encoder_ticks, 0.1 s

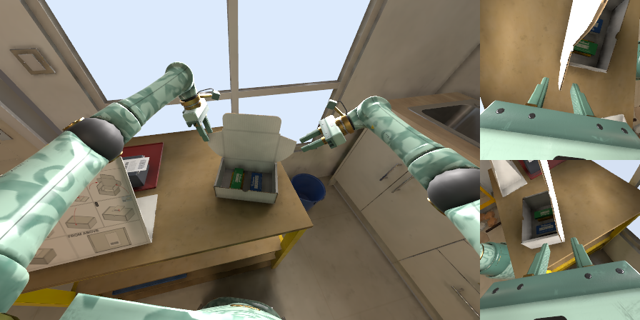R joints 76 28 -60 45 140 -97 -50, 623 -176 990, 1 74 -67, 100 -2 -2, 42. L joints 84 20 -64 46 117 -112 -32, 633 193 997, -2 -26 -96, -100 2 1, 43. Torso joints 350. Base. Camera 143 9 1386, 68 8 -73, 11 -99 0
2910,2368,1361,2562,3642,945,1476,42,3002,2280,1323,2566,3384,771,1679,43,350,0,0,2048

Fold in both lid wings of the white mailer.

2890,2337,1361,2558,3604,991,1454,42,2977,2270,1323,2564,3351,809,1657,40,350,0,0,2048
